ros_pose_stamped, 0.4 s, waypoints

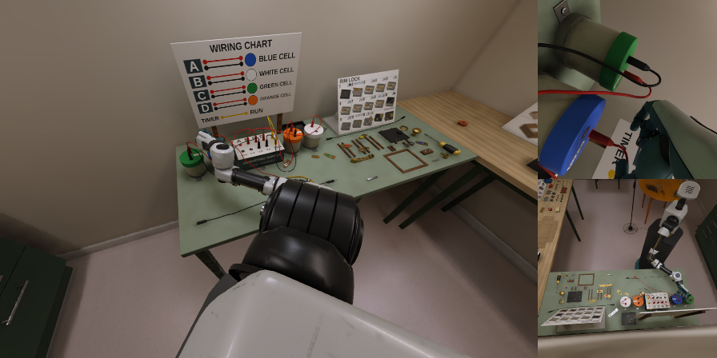R 491 -589 161, 28 -92 -27, 96 29 -1, 27, tips 17 18 107, 16 76 107, 6 43 74, -10 40 65, -21 39 59. Base. Head -68 50. Camera 23 -78 657, 23 -59 -77, -93 -37 1
pose: {position: {x: 0.4907, y: -0.5887, z: 0.1613}, orientation: {x: 0.474, y: 0.642, z: -0.361, w: 0.482}}
gripper: {position: 0.0269}
thumb: {thumb_x: 0.0165, thumb_y: 0.0179, thumb_z: 0.1072}
index: {index_x: 0.0163, index_y: 0.0764, index_z: 0.1072}
middle: {middle_x: 0.0063, middle_y: 0.0432, middle_z: 0.0736}
ring: {ring_x: -0.0100, ring_y: 0.0400, ring_z: 0.0653}
little: {little_x: -0.0215, little_y: 0.0389, little_z: 0.0588}
base: {forward: 0.0000, left: 0.0000, turn_left: 0.000}
head: {pan: -1.189, tilt: 0.871}

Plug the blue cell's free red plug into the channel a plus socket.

pose: {position: {x: 0.4609, y: -0.5279, z: 0.1787}, orientation: {x: 0.487, y: 0.658, z: -0.342, w: 0.461}}
gripper: {position: 0.0258}
thumb: {thumb_x: 0.0163, thumb_y: 0.0187, thumb_z: 0.1061}
index: {index_x: 0.0166, index_y: 0.0753, index_z: 0.1075}
middle: {middle_x: 0.0062, middle_y: 0.0433, middle_z: 0.0746}
ring: {ring_x: -0.0102, ring_y: 0.0399, ring_z: 0.0653}
little: {little_x: -0.0212, little_y: 0.0390, little_z: 0.0588}
